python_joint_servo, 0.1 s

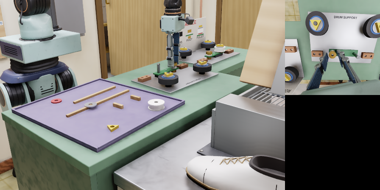R joints -11 51 41 87 -39 56 -131, 471 348 57, 0 0 -100, 26 -96 0, 37. Torso joints 429. Base. Camera 1318 -659 417, -67 65 -36, 71 71 -4
arm.servo_j([-0.201, 0.896, 0.724, 1.521, -0.672, 0.980, -2.288])
arm.gripper.move(0.037)
torso.move(0.429)
base.move(0.000, 0.000, 0.000)

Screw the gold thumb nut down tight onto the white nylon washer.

arm.servo_j([-0.186, 0.907, 0.749, 1.521, -0.696, 0.990, -2.405])
